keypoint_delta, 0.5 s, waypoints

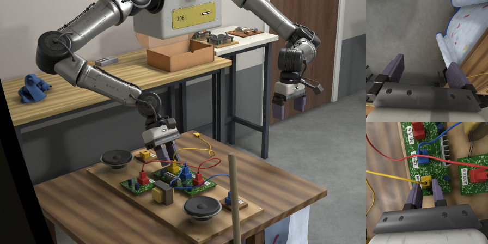R -56 755 1548, 34 85 -41, -77 0 -64, 25. L 331 701 1784, 0 100 0, -76 0 -65, 94. Base. Camera 807, -1 38 93, 100 2 0

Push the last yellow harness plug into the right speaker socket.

R496491506508499505493499493 L500500500 B500500500
